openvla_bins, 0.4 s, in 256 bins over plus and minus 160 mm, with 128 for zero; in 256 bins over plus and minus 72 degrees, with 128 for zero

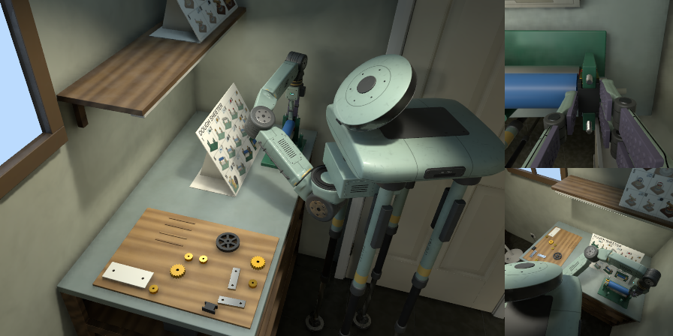R 172 -234 1844, -3 80 60, 30 -57 76, 22. Base. Camera 1082, 3 -79 -61

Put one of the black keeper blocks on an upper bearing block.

128 128 128 128 128 128 69 128 128 128
